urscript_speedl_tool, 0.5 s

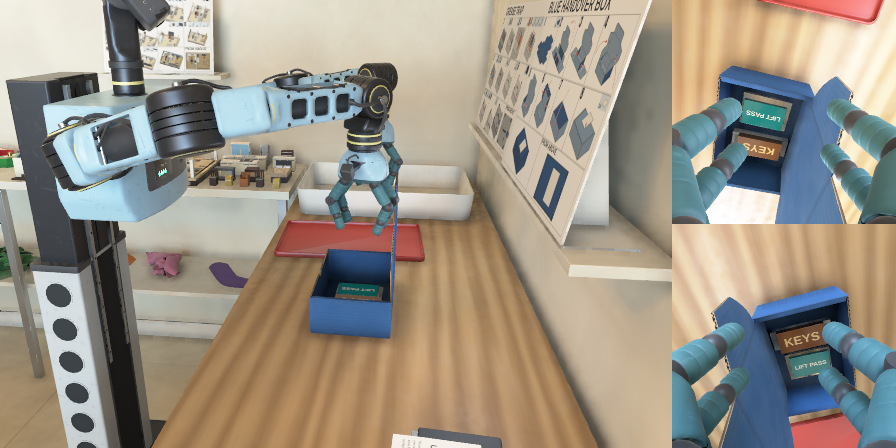R 48 338 922, -1 100 2, -93 -1 37, 52, tips 19 -34 131, 19 34 131, -19 34 131, -19 -34 131. L 88 338 1219, -1 100 -1, 100 1 10, 57, tips 18 37 131, 19 -36 131, -19 -36 131, -19 36 131. Base. Camera 592, 0 35 94, 100 -1 0

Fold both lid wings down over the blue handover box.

speedl(in_tool([-0.014, -0.083, 0.005, 0.00, -0.04, -0.30]), a=5) # right
rq_move(136) # right
set_thumb([0.000, 0.000, 0.000]) # right
set_index([0.000, 0.000, 0.000]) # right
set_middle([0.000, 0.000, 0.000]) # right
set_ring([0.000, 0.000, 0.000]) # right
speedl(in_tool([-0.014, 0.081, 0.004, 0.01, -0.05, 0.28]), a=5) # left
rq_move(125) # left
set_thumb([0.000, 0.000, 0.000]) # left
set_index([0.000, 0.000, 0.000]) # left
set_middle([0.000, 0.000, 0.000]) # left
set_ring([0.000, 0.000, 0.000]) # left
set_base([0.000, 0.000, 0.000])
